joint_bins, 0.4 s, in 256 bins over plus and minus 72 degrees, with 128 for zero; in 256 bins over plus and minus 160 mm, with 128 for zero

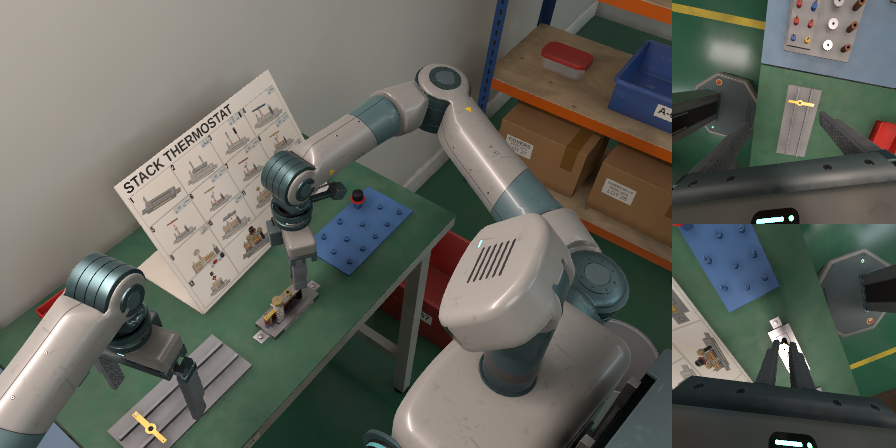R joints 100 23 -89 114 -79 91 -152, 498 -39 73, 0 0 -100, -89 45 0, 18. L joints 118 61 -91 129 116 -99 5, 425 299 171, 0 0 -100, 90 43 0, 128. Torso joints 554. Base. Camera -79 407 1026, 49 -46 -74, -69 -72 -1

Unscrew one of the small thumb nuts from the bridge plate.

132 128 123 128 130 123 201 55 128 128 128 128 128 128 128 255 129 128 128 128
